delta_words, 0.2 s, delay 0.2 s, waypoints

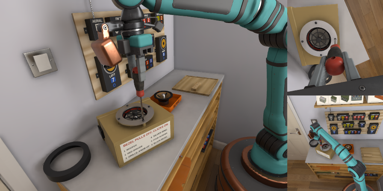R -34 163 452, 0 100 0, 64 0 -77, 30. Camera 1301, -5 46 89, 99 10 0

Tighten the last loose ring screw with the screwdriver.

R right 1 down 4 near 2 tipaway 1 cw 62 close 9
